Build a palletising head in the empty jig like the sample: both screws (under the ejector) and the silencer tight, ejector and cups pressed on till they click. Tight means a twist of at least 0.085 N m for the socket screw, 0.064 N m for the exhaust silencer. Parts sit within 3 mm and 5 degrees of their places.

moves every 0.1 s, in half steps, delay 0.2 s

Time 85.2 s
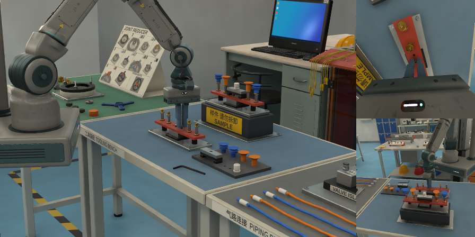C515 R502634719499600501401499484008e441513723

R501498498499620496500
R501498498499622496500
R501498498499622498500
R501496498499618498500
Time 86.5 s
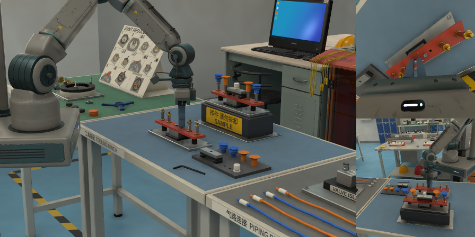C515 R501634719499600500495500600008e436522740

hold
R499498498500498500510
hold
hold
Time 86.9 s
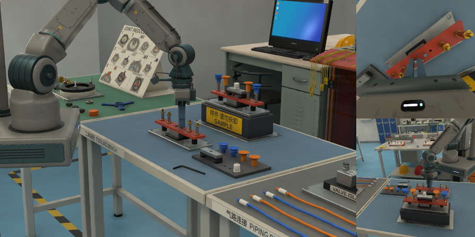C515 R501635719499600500495500600009e436522740

R499500498500466500500
R501498498500420500500
R501498498501388502500
R500500500501380502500
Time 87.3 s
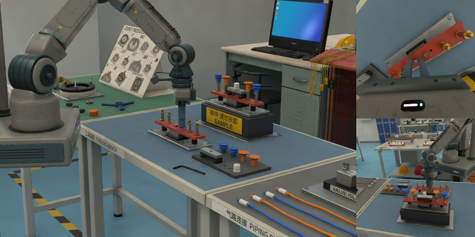C515 R502634719500600500481500598018e436520737

R500502500501378502500
R500500500501378502500
R500500500501378502500
R498500501501378502500
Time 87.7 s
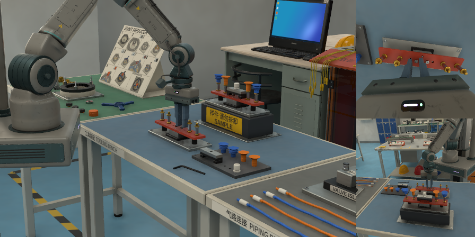C515 R502634719500600500415500552018e439515728

R500502500501378502500e513484460
R500500500501378502500
R500502500501378502500
R498500501501378502500
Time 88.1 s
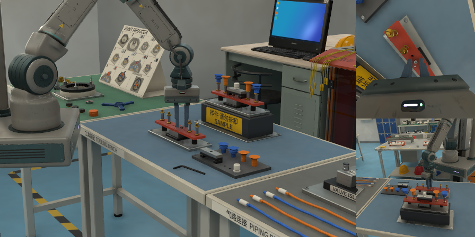C515 R502634719500600500404500471018e442512720

R500500500502378501500
R498500501501378502500
R500500500500380500500
R498500501500380500500
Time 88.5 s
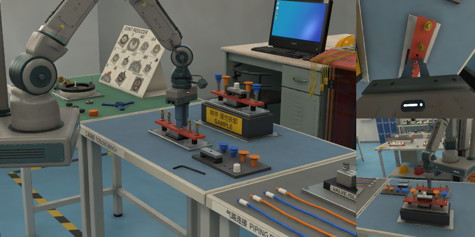C515 R502634719500600500458500409018e445509711

R500500500501378502500
R500502500501378502500e512500465
R500502500501378502500
R498500501501378502500
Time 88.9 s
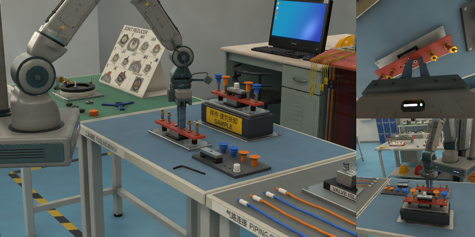C515 R502634719500600500540500408018e447509703

R500500500501378502500
R500500500502378501500
R498502501502378501500
R498500501502380499500
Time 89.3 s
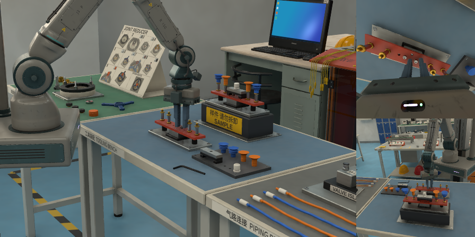C515 R502634719500600500595500468018e450509695

R498500501500398500500
R500500500500422500500
R500500500500454500500
hold
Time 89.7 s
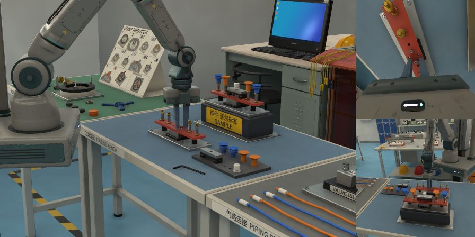C515 R502634719500600500590500543018e452510688

hold
hold
R500500500500500500482
hold
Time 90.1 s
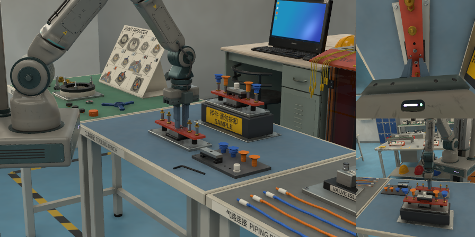C515 R502634719500600500584500555018e452510688

hold
hold
R500500500500502500500
R500500500500534500500
R499500498500580500500
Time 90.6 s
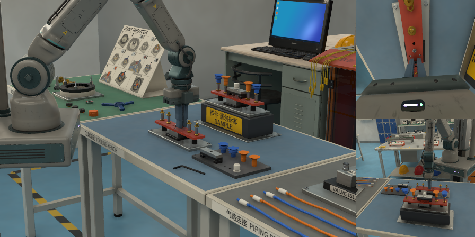C515 R502634719500600500584500555008e452510688

R499500498500612500500
R499500498500620500500
R499500498498622501500
R499500498498622501500e485498548
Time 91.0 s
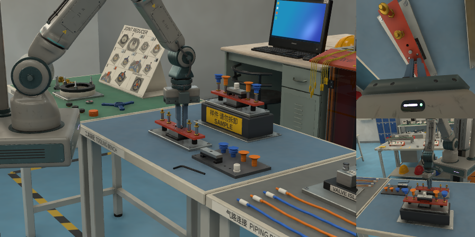C515 R502634719500600501600500503008e450509693

R498500499498622501500
R498500499498622501500
R498500499498622501500
R498500499498622501500
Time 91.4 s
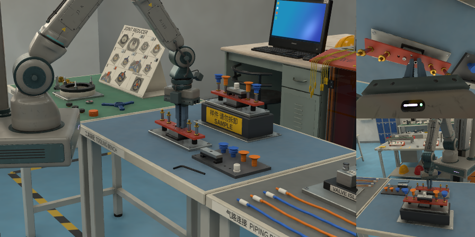C515 R502634719500600500569500427008e448509702

R498500499500622500500
R498500499500622500500
R498500499500622500500
R498500501498622501500
